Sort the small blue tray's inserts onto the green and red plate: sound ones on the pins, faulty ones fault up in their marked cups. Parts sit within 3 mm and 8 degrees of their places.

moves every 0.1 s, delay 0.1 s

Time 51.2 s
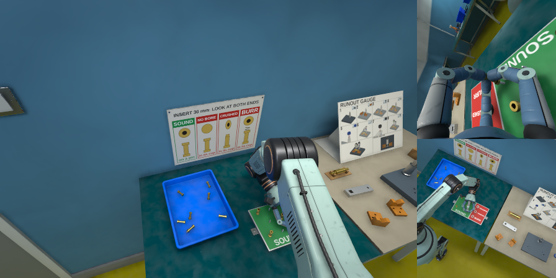C540 R581674341550532419483595527005t500489632i509505632m491505632e548588335

R500503500
hold
hold
hold
R499500502
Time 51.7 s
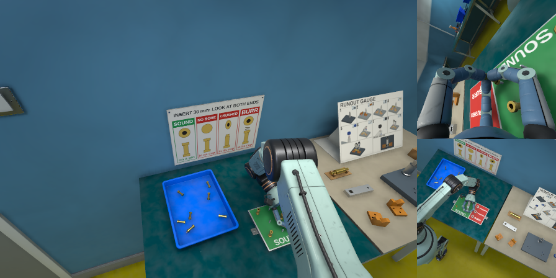C540 R582675341550532419483595527005t500489632i509505632m491505632e548589336

R498500503
R497501504502500501500
R497502504506500503500
R498503502512500507500t500506496i492494493m507496494
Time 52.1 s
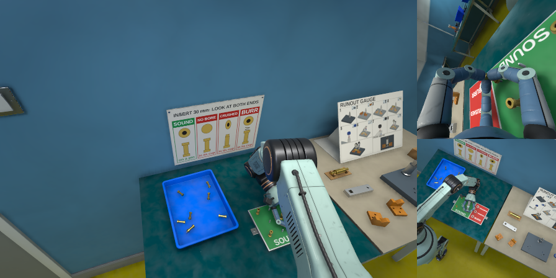C540 R581675342549534420482594529006t500489632i509505633m490505633e548589336

R499504501519500511500
R500504500524500514500
R500503499525500516500
R500503499516500510500
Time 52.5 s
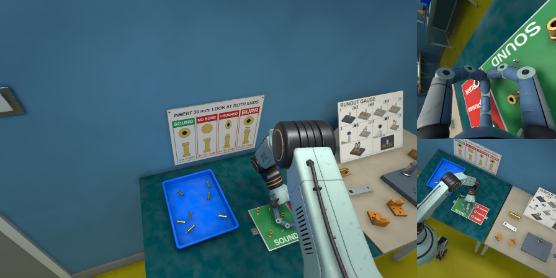C540 R581677343542562434468578553006t500490631i510503632m489504633e550573331

R500503499506501504500
R500503500t500504499i491497494m510498494
hold
Rt500503499i493498495m508498495
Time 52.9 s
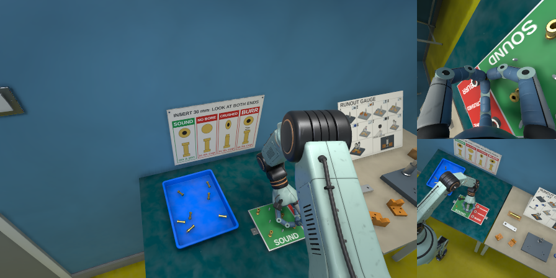C540 R580677343537571440463571560006t500490630i510503632m489504633e551564327

Rt500501500i497499499m503499499
Rt500499500i501500500m499501500
Rt500497500i503502500m497502500
Rt500495500i505503500m495503500
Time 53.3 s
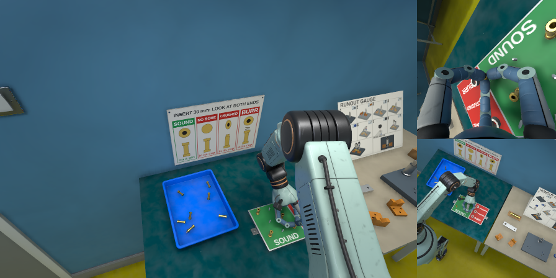C540 R580677343537571440463571561007t500488630i511503632m488504633e551564327

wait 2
Rt500499501i502502500m499502500
Rt500499501i501502500m500502500
Rt500499502i501502500m500502500
Rt500499501
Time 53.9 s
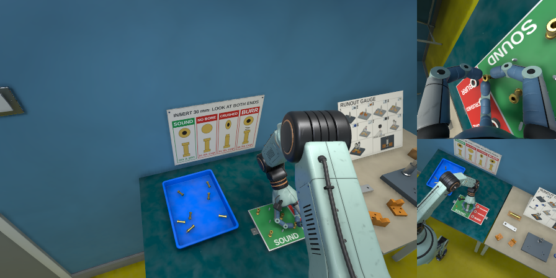C540 R580678343537571440463571560019t500483632i516508632m484508633e551565327

Rt500499501i500501500m500501500
hold
R500499500
R500494501
R498488502501500501500
R490484504503499503500
R481482507504498505500
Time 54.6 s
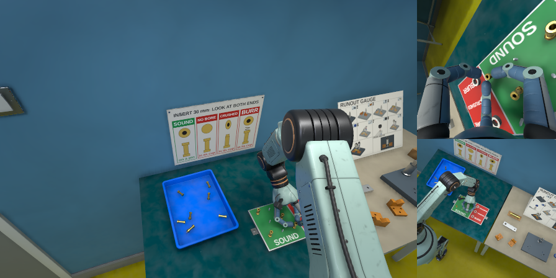C540 R580675343537571440463570561020t500482633i516509632m484509633e551563326

R469484512506497507500
R459488516508496508500
R454491518509496509500
R453494519509496509500
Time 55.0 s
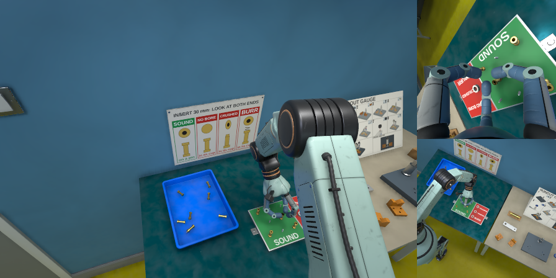C540 R567669349532580449454560565020t500482633i516509632m484509633e546555321

R453496519508496509500
R452498519508497508500
R452499520508497508500
R452500520508496508500
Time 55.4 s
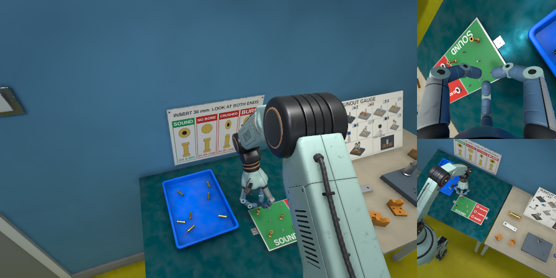C540 R543667359524590463442544569020t500482633i516509632m484509633e536552318

R452501519508496508500
R453501519508497507500
R453502519509497507500
R453503519508496507500
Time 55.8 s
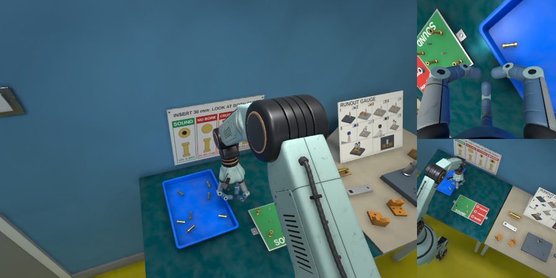C540 R525667367517595474435531570020t500482633i516509632m484509633e531553317

R452504519508496506500
R452505519508496506500
R453506519508496506500
R454506520508497506500
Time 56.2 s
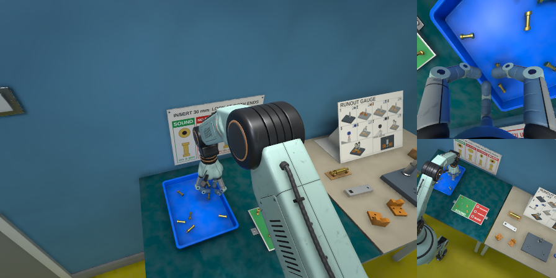C540 R504669375510598486429517568020t500482633i516509632m484509633e523557318

R455507519508497505500
R459507517507497505500
R466507514505498504500
R475507510504498503500
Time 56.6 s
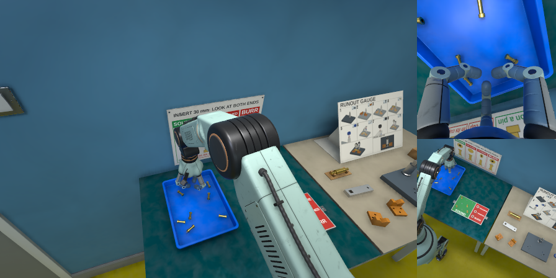C540 R484672384503600497425504566020t500482633i516509632m484509633e515564319

R487504505
R496501502
hold
hold
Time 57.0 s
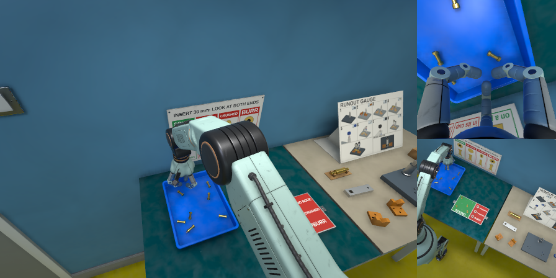C540 R477673387500600500423500564020t500482633i516509632m484509633e512568319

R500505497
R499511494499501499500
R498513492
R497513492499500499500
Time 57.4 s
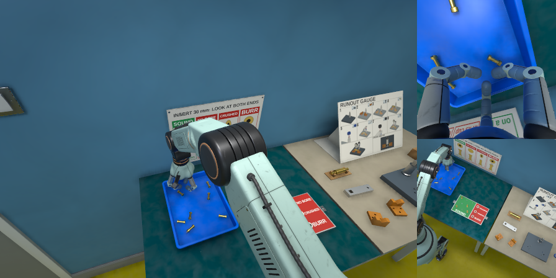C540 R476676385501600499424501565020t500482633i516509632m484509633e511568319

R497513492499500499500
R497513493
R497513494
R498512495t500505500i496498500m505498500
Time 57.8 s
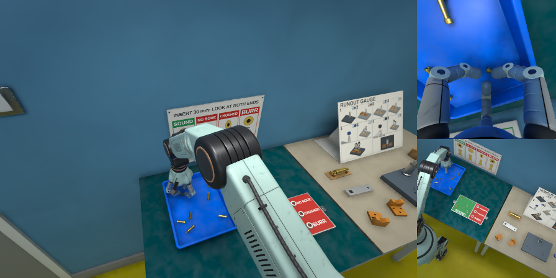C540 R475683381502600498424503565020t500482633i516509632m484509633e509571320

R499509498
R500505500t500505500i496498500m505497500
R500502500t500504500i496498500m505497500
Rt500504500i496498500m504497500
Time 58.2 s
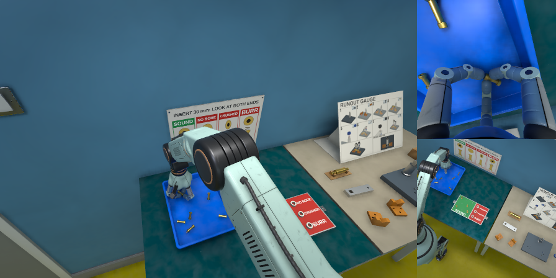C540 R474685381502600498424503565010t500487633i512507632m489506633e509572320

Rt500504500i500501500m499500500
Rt500501499i498499498m502499498
Rt500503496i494497495m506497495
Rt500505495i491494493m510494493
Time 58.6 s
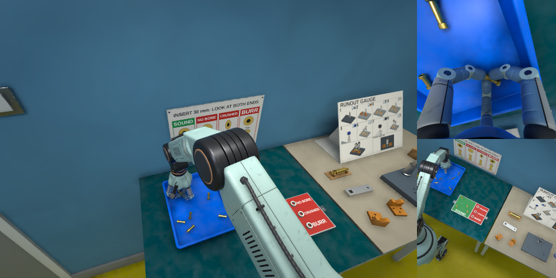C540 R474685381502600498424503565008t500490633i511507632m490506632e509572320

R500500500m509495494
R501495500500500499500i492495495
R503490500i492496495
R508486499499499497500
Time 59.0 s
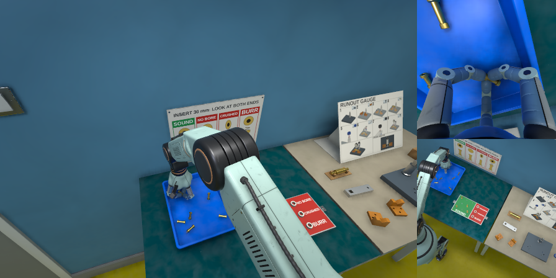C540 R475684381503600498424503565005t500490631i510505631m491505631e509572320

R514483499498498495500
R520483498497498493500
R526484497497497491500
R534486496496496490500
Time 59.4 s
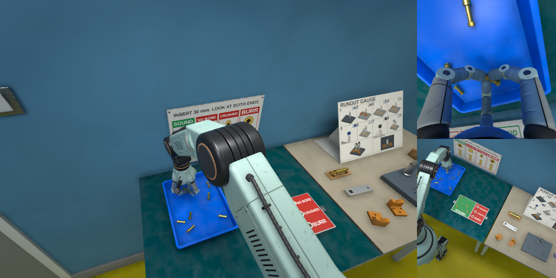C540 R482677380511599496423511563005t500490631i510506631m491505631e511568319

R539487495495496489500
R544488495495496488500
R547490494495496487500
R548492494494496487500
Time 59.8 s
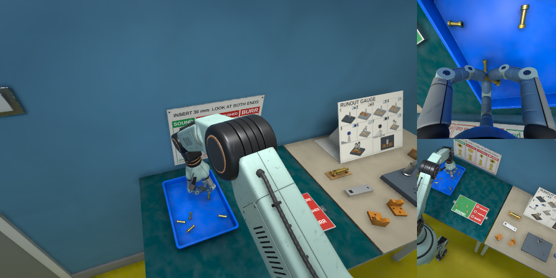C540 R500672377527596490422528557005t500490631i510506631m491505631e515564318

R550494495494495487500
R550495495494495487500
R550496494494496487500
R550497494494496488500
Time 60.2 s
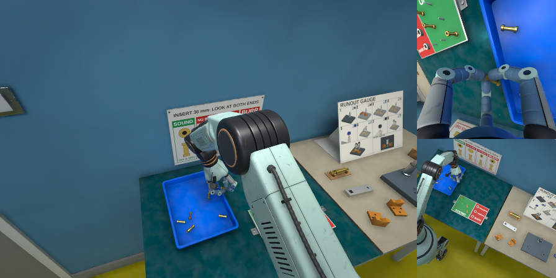C540 R523669375545588485426547548005t500490631i510506631m491505631e520561319

R550498495494496488500
R550499494493496488500
R549500494493497488500
R550501494493497487500
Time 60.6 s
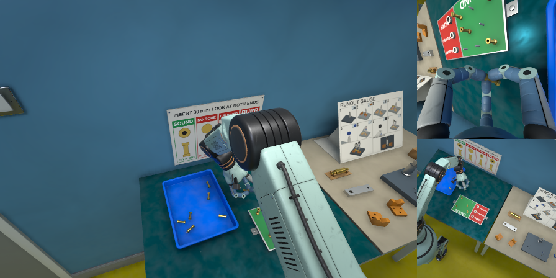C540 R548667372562575479434565538005t500490631i510506631m491505631e527562322

R550503494493496487500
R551504494492496488500
R550504495492497488500
R548506495493497488500
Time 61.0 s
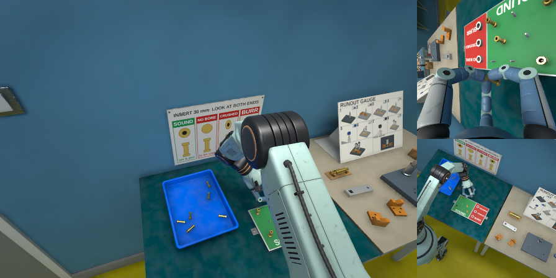C540 R567668369574563475443578528005t500490631i510506631m491505631e532565325

R543508495493497488500
R536509495493497489500
R530509496494498491500
R521510498496498493500
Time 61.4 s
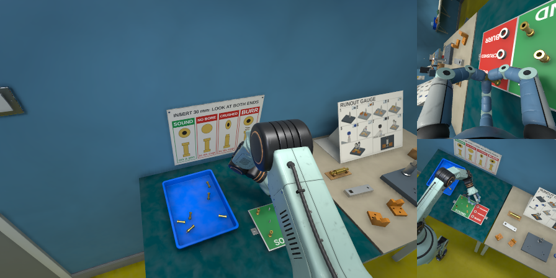C540 R585671367584547472456588517005t500490631i510506631m491505631e537572330

R513511499497499495500
R506507499
R502502500
hold
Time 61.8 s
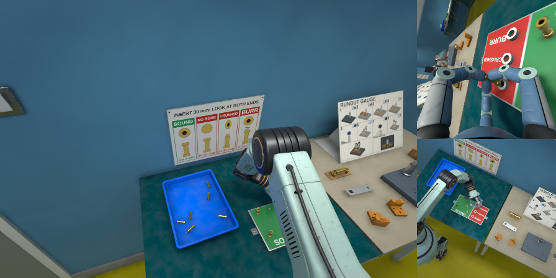C540 R591674366586541471461591513005t500490631i510506631m491505631e540578332

hold
R499501501500499499500
R499501502499500498500
R499502501
R499502500
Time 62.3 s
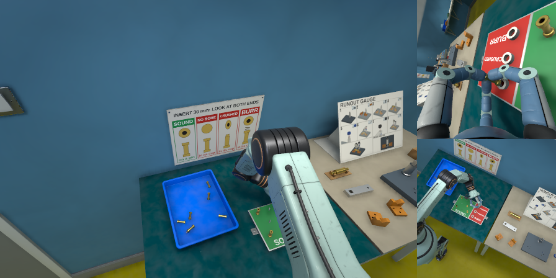C540 R590674367587540471462592513005t500490631i510506631m491505631e539580333

R500503500
R500504500
R500505500
R500504500
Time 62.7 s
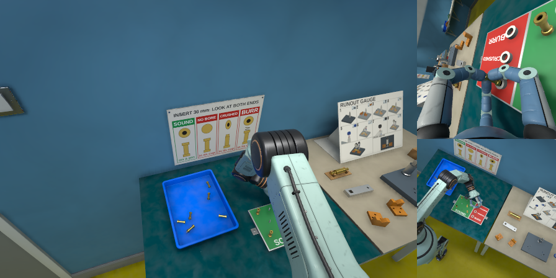C540 R590675367587539471463592513005t500490631i510506631m491505631e539581333

hold
R500501500
hold
hold
R498500500502499505500
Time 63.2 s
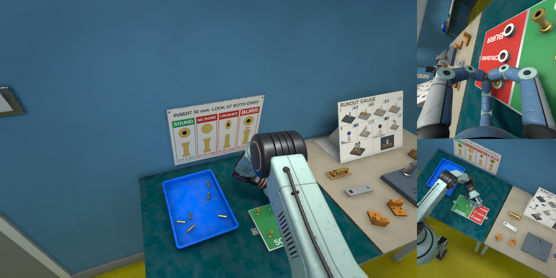C540 R590677367587539471463592513005t500490631i510506631m491505631e539582333

R496500501504499511500
R495499501504500513500
R495500501504500513500
R495501501504500513500
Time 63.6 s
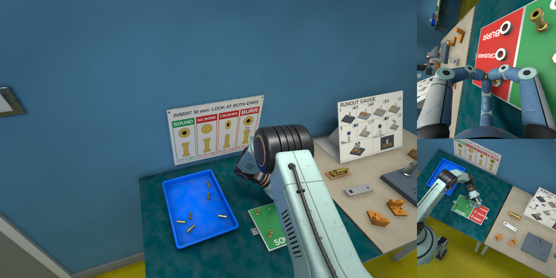C540 R589677367582551473452586516006t500489632i510506632m491505632e540575331

R496500502505500513500
R498500501504500512500t500506497m511497492
R499501500503500511500
hold
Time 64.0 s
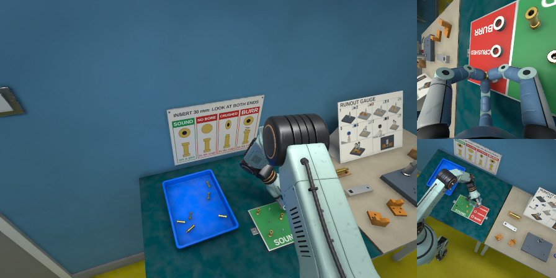C540 R588677368572566477437575521007t500488632i510505632m490504633e544567328

hold
hold
Rt500503498i496499497m506499496
Rt500500501i499500500m501500500
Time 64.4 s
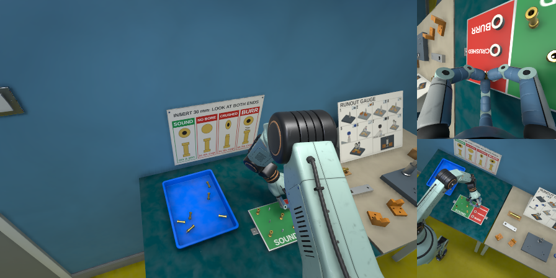C540 R588677368568570478433571522007t500489632i510505632m490504633e545565327

Rt500498500i502501500m498501500
Rt500496500i504502500m496502500
Rt500494499i506504500m493505499
Rt500494500i504503501m495504500
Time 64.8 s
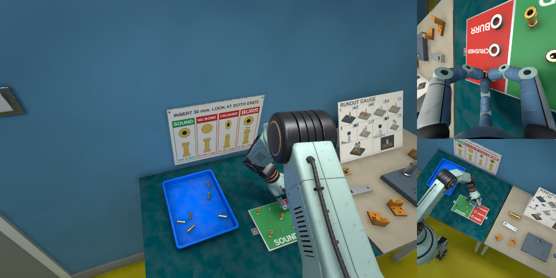C540 R588677368568570478433571522010t500486632i511505632m488504633e545565327

Rt500497501m498503500
hold
Rt500501500
Rm500501500
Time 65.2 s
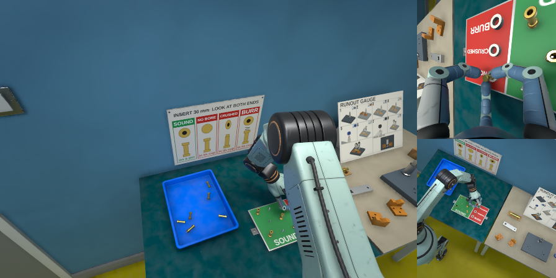C540 R588678368568570478433571522020t500481633i515508633m484508633e545565327

Ri500501500
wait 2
R499494500
R497489500500500501500
R485489499498497504500
R471491498495493507500
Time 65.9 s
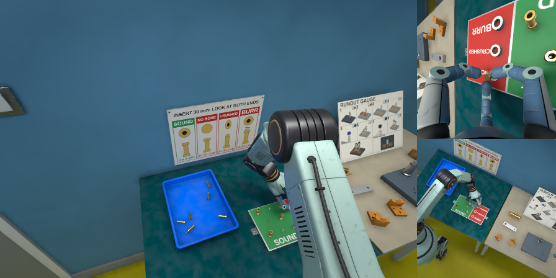C540 R587675367567571478433571522020t500482632i515509633m484509633e545563326

R458493497491488510500
R451493496489484513500
R448494496489481515500
R447496495489480516500
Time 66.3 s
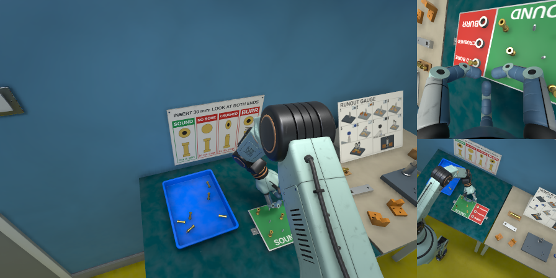C540 R570672366560577481421562501020t500482632i515509633m484509633e538557322

R447497496490478517500
R446498496490476517500
R447498495491476517500
R446499496492475517500
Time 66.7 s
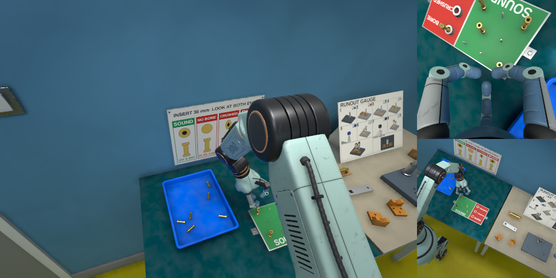C540 R546671365547587486415540465020t500482632i515509633m484509633e531552317

R446500496493475516500
R446501496494474515500
R446501496496474515500
R446502496497473515500
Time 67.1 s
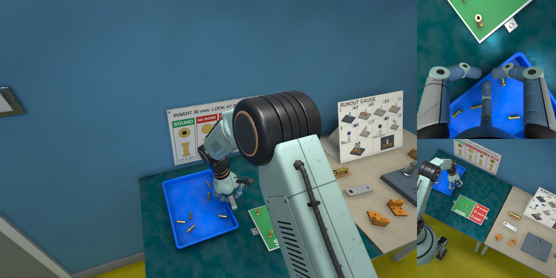C540 R522671363530595491429516431020t500482632i515509633m484509633e525549312

R447503496499474515500
R448503496500475514500
R449503496500477512500
R452504497501479510500
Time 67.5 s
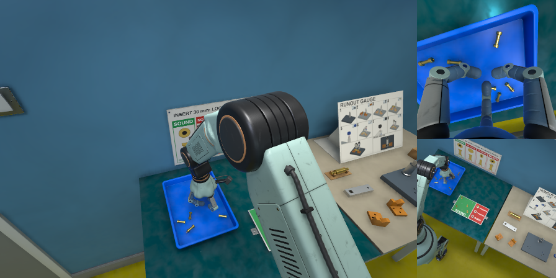C540 R498672361512599497460502408020t500482632i515509633m484509633e519548309

R460504498502484508500
R470503498501489506500
R484501499500494504500
hold
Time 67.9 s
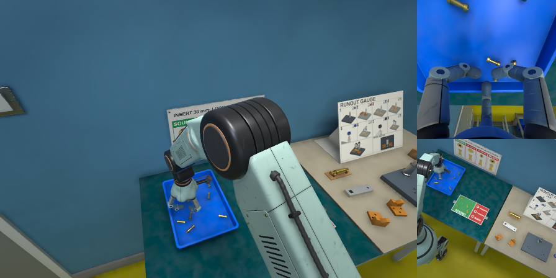C540 R479673360501600500485500401020t500482632i515509633m484509633e513550308

R500500500
hold
Rt500494500i506503500m495503500
R503500502t500485503i516509505m485509505
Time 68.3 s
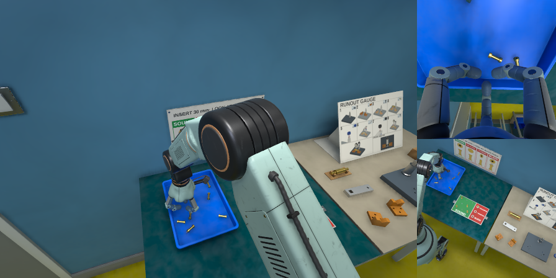C540 R479673360500600500486500401022t500481632i516510633m483510633e513550308

R506500503t500481509i519511512m481511512
R509500504t500482513i515509512m485509512
R510499504i511506509m489506509
R512498505
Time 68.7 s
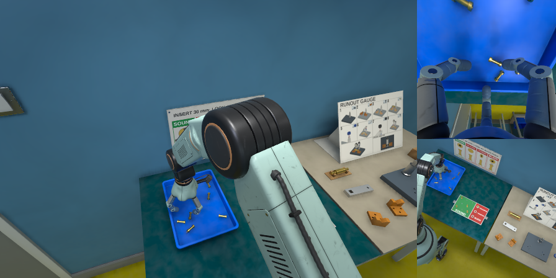C540 R481673361500600500486500401064t500460643i535520644m465520644e514550308

R514498506m498501501
R515498507501499500500
R516497508t500498500
R517497507
